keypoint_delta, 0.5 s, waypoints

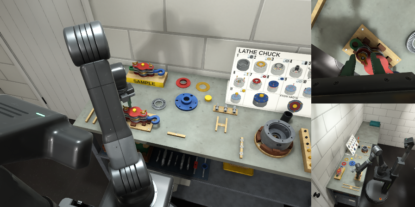R -206 824 722, 0 100 0, 88 0 48, 35. Base. Camera 921, -5 75 67, 100 7 0

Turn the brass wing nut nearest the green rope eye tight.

R499499500509500482494501517 B501500500
